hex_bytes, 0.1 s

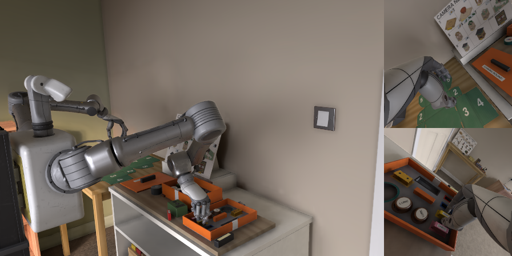R 10 609 1167, 0 100 0, 62 0 -79, 6, tips 16 34 134, 17 66 136, 7 48 68, -12 46 61. L -430 429 1801, 0 100 0, -83 0 -56, 54, tips 13 -16 134, 25 -86 135, 6 -86 135, -11 -87 131. Base. Camera 665, -1 21 98, 100 4 0

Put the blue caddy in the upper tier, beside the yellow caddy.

7FB8047F2800800800EA38008008008008008008007FC82E8007F08148008008008008008007A8800800800800800800800800800800800800800800800
